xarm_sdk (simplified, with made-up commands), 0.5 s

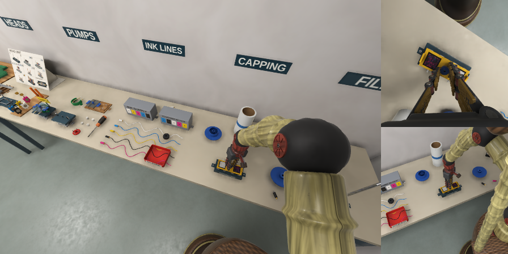R 503 234 75, -1 0 -100, -70 72 0, 23. Base. Camera 42 235 934, 53 32 -78, 52 -86 0
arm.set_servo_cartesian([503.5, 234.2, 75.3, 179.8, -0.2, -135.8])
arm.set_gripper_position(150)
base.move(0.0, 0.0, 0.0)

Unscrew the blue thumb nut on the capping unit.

arm.set_servo_cartesian([503.4, 233.5, 76.9, 179.6, -0.1, -71.4])
arm.set_gripper_position(121)
base.move(0.1, 0.0, 0.0)
